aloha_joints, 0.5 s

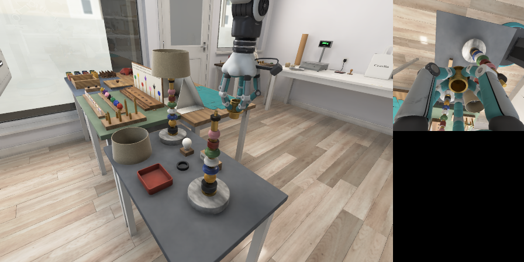R joints -7 46 87 0 46 -132, 662 74 334, 1 0 -100, -75 66 0, 33, tips 0 -24 146, 22 -7 146, 14 20 146, -14 20 146, -23 -7 146. Torso joints 850. Base. Camera 241 -292 528, 53 71 -48, 81 -58 4
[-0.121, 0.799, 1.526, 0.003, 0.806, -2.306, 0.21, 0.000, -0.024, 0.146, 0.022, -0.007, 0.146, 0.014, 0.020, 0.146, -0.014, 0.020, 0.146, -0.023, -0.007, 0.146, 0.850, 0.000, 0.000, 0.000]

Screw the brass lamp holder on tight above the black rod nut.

[-0.118, 0.471, 1.833, 0.003, 0.839, -2.882, 0.11, 0.000, -0.018, 0.143, 0.011, -0.003, 0.140, 0.007, 0.011, 0.141, -0.008, 0.011, 0.141, -0.011, -0.003, 0.140, 0.850, 0.000, 0.000, 0.000]
